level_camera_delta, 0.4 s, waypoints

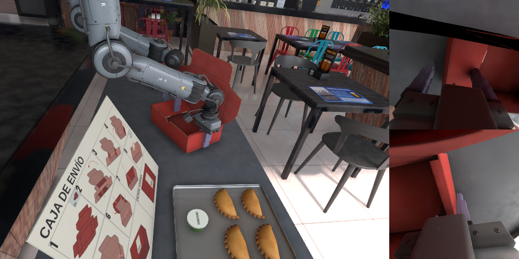R 104 546 743, 0 100 1, 62 0 -79, 13. L -46 498 944, 1 100 -1, 61 -1 -79, 80. Base. Camera 566, 7 55 83, 99 -12 0

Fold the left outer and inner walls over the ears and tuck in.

R499502501500500500493 L490541502501499501460 B500500500
